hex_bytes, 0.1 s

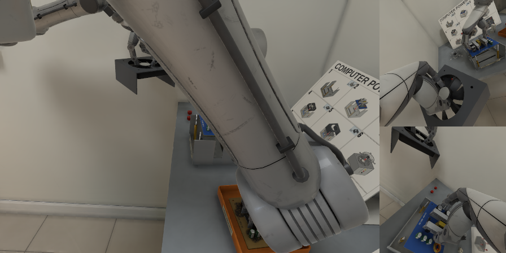R 102 310 625, 0 100 -1, -6 1 100, 66, tips 12 10 134, 26 92 136, 8 92 135, -11 47 60. L -134 230 798, -1 100 0, -96 -1 -28, 22, tips 14 -24 134, 16 -75 135, 7 -49 67, -11 -47 60. Base. Camera 438, 3 50 86, 100 -7 0

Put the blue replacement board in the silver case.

80A80B88C80080080081A800800800800800800800800800800800800800800800800800800EF1800800800800800800800800800800800800800800800
